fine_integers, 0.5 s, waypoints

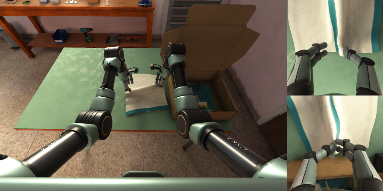R 624 -88 88, 5 21 -98, 100 -3 4, 0, tips 0 -8 143, 12 8 145, -12 9 145. L 622 83 69, 4 -21 -98, -100 0 -4, 39, tips 0 29 146, 12 -28 147, -12 -28 147. Base. Head 0 54. Camera 128 0 663, 58 0 -81, 0 -100 0
62394,-8820,8808,-21508,-21055,-2771,0,0,-805,14257,1152,777,14465,-1152,858,14477,62226,8321,6915,21209,-21366,2714,3938,0,2875,14576,1151,-2772,14699,-1151,-2774,14698,0,0,0,10,9487

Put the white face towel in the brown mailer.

62380,-8823,8792,-21504,-21054,-2764,0,0,1506,12857,1151,-1044,13539,-1151,-1103,13485,61475,7844,5299,21000,-21268,2326,2779,0,2130,14465,1152,-2150,14588,-1151,-2152,14587,-7,-15,0,7,9487
